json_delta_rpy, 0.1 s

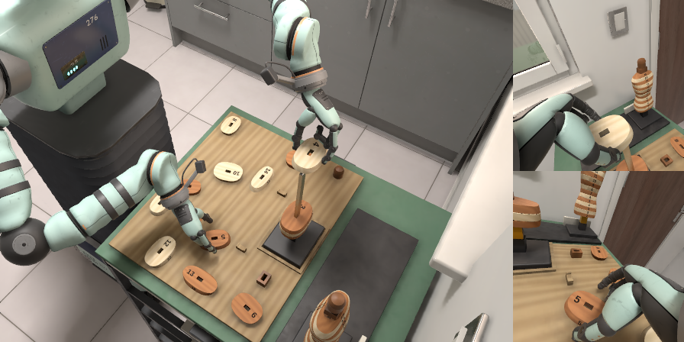R 498 -107 41, 33 31 -89, 69 -73 0, 45, tips 12 0 105, 13 78 106, 5 36 62. L 658 28 321, 0 -45 -89, -100 0 0, 31, tips 13 -8 105, 13 -66 105, 5 -37 53. Base. Camera 856 -448 983, -32 48 -82, 83 55 -1

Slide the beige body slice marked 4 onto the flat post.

{"right": {"position": {"x": 1.0, "y": 0.0, "z": -4.7}}, "left": {"position": {"x": 0.3, "y": -6.2, "z": -2.2}, "rotation": {"roll": 0.0, "pitch": 0.2, "yaw": -0.1}, "grip": 0.19}}
